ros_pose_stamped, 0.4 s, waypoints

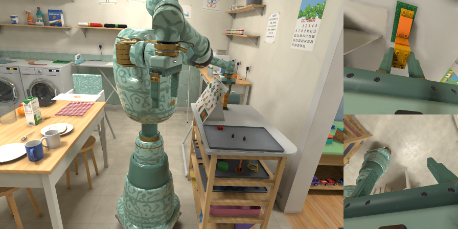R 336 -485 422, 0 0 -100, 0 -100 0, 110. L 310 713 146, 2 -1 -100, 92 40 1, 31. Base. Camera 595 -1018 610, -38 85 -37, 91 42 5
right_pose: {position: {x: 0.3362, y: -0.4847, z: 0.4223}, orientation: {x: -1.000, y: 0.000, z: 0.000, w: 0.000}}
right_gripper: {position: 0.1100}
left_pose: {position: {x: 0.3102, y: 0.7132, z: 0.1463}, orientation: {x: 0.547, y: 0.837, z: 0.003, w: 0.009}}
left_gripper: {position: 0.0306}
base: {forward: 0.0000, left: 0.0000, turn_left: 0.000}

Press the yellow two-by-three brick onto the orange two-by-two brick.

right_pose: {position: {x: 0.3362, y: -0.4845, z: 0.4223}, orientation: {x: -1.000, y: 0.000, z: 0.000, w: 0.000}}
left_pose: {position: {x: 0.3096, y: 0.7126, z: 0.1373}, orientation: {x: 0.547, y: 0.837, z: 0.003, w: 0.009}}
left_gripper: {position: 0.0000}
